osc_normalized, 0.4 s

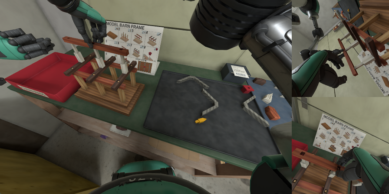R 539 157 289, 12 19 -97, 86 -51 0, 15, tips 12 34 126, 21 63 127, 4 64 127, -10 40 66, -21 39 60. L 533 320 296, 87 -50 -1, 50 87 1, 27, tips 15 -26 125, 24 -68 126, 6 -68 125, -10 -40 67, -22 -39 59. Base. Camera 135 -7 448, 62 -6 -78, -9 -100 1

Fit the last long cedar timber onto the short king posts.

[0.003, -0.001, -0.015, -0.020, 0.007, 0.001, 0.99, 0.000, 0.000, 0.000, 0.000, 0.000, 0.000, 0.000, 0.000, 0.000, 0.000, 0.000, 0.000, 0.000, 0.000, 0.000, 0.000, 0.000, 0.000, 0.000, 0.000, 0.000, 0.44, 0.000, 0.000, 0.000, 0.000, 0.000, 0.000, 0.000, 0.000, 0.000, 0.000, 0.000, 0.000, 0.000, 0.000, 0.000, 0.000, 0.000, 0.000]
